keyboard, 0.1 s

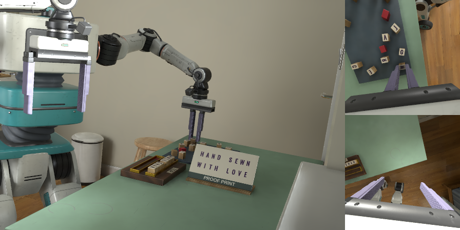R -261 191 1004, 0 100 0, -73 0 -68, 128. L 133 385 1688, 0 100 0, -90 0 43, 21. Base. Camera 418, 2 17 98, 99 -11 0

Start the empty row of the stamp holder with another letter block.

L> r6 x21
